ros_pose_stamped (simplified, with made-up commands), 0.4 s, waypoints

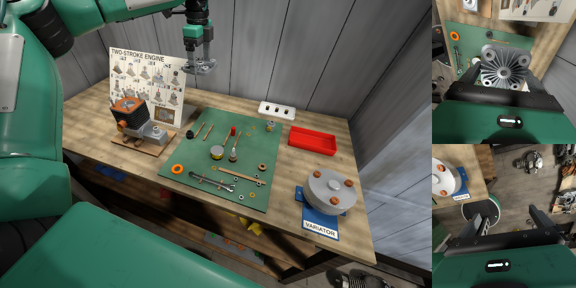R 397 -423 253, 0 0 -100, 0 -100 0, 110. L 681 309 301, 0 0 -100, 100 1 0, 98. Base. Head 22 46. Camera 129 29 548, 64 26 -73, 37 -93 0
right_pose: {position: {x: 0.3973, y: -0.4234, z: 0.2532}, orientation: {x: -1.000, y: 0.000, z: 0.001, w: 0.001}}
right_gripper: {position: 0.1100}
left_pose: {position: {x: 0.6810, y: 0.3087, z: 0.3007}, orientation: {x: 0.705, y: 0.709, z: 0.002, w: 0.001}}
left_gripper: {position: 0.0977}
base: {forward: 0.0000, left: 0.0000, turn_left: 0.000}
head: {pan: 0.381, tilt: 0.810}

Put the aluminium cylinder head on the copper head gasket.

right_pose: {position: {x: 0.3972, y: -0.4231, z: 0.2537}, orientation: {x: -1.000, y: 0.000, z: 0.000, w: 0.000}}
left_pose: {position: {x: 0.5944, y: 0.4375, z: 0.3046}, orientation: {x: 0.705, y: 0.709, z: 0.000, w: 0.000}}
left_gripper: {position: 0.0896}
head: {pan: 0.379, tilt: 0.810}
